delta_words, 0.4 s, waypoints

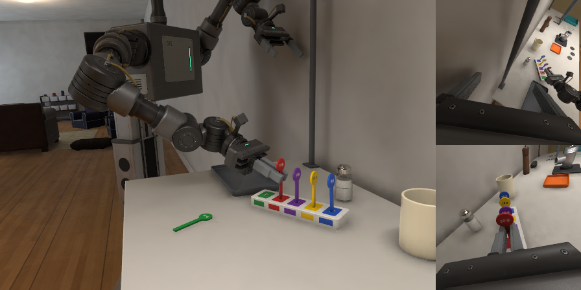R 127 238 700, 69 38 -62, -67 -1 -75, 9. L 229 -45 1103, 42 65 -63, -82 -2 -57, 110. Camera 315, -1 22 98, 100 5 0

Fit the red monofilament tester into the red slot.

R down 9 tipaway 0 close 3 L right 0
